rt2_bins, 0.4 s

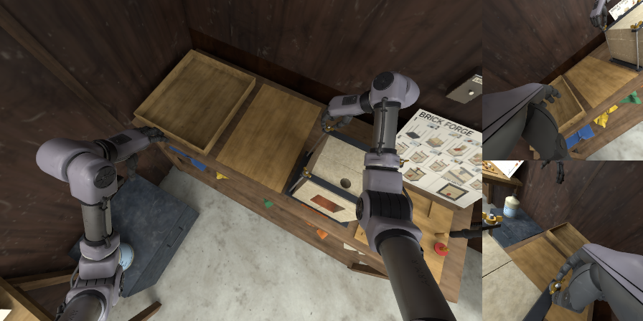R 606 -315 289, 0 0 -100, 32 95 0, 9, tips 15 29 125, 22 63 126, 5 43 75, -11 40 66, -27 38 60. L 451 270 361, 0 0 -100, -86 50 0, 96, tips 15 25 117, 27 -118 116, 5 -119 117, -17 -119 114, -42 -113 95. Base. Head 0 68. Camera 217 0 934, 37 0 -93, 0 -100 0

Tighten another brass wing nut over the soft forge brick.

0 128 127 128 128 128 17 231 128 128 128 128 128 128 128 128 128 128 128 128 128 128 128 128 128 128 128 128 128 0 128 128 128 128 128 128 128 128 128 128 128 128 128 128 128 128 128 128 128 128
